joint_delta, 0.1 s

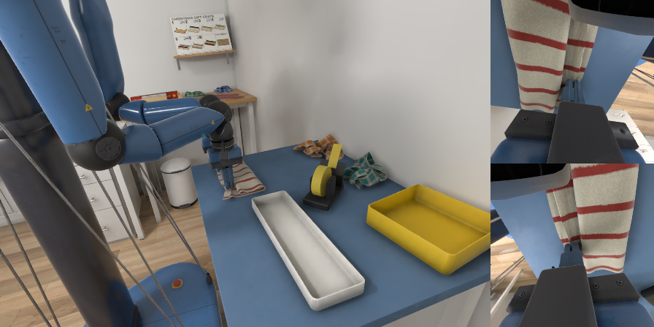R joints -37 -1 94 0 -92 -56, 354 -5 14, 0 0 -100, 100 5 0, 2. L joints -18 -12 104 0 -92 -69, 346 130 13, -1 0 -100, -100 -5 1, 2. Torso joints 742. Base. Camera 275 -688 397, 18 89 -42, 97 -24 -10

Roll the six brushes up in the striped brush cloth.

R502502494500503497498 L501502493499505498498 B500500500
